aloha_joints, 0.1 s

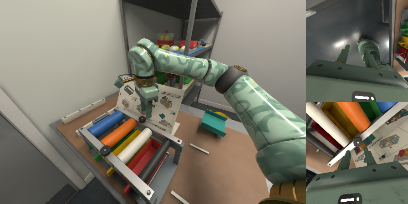R joints 113 39 -81 103 -125 129 111, 493 -171 209, 0 0 -100, 100 -3 0, 40. L joints 134 67 -94 114 -120 138 -5, 420 327 260, -1 0 -100, -4 -100 0, 44. Torso joints 236. Base. Head -28 33. Camera 190 -41 470, 74 -39 -55, -47 -88 0
[2.345, 1.166, -1.645, 1.985, -2.088, 2.401, -0.081, 0.40, 1.971, 0.681, -1.414, 1.797, -2.177, 2.256, 1.935, 0.36, 0.236, 0.000, 0.000, 0.000, -0.488, 0.578]

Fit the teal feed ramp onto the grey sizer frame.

[2.345, 1.166, -1.645, 1.985, -2.088, 2.401, -0.081, 0.40, 1.990, 0.830, -1.416, 1.901, -2.159, 2.275, 1.883, 0.36, 0.236, 0.000, 0.000, 0.000, -0.487, 0.578]
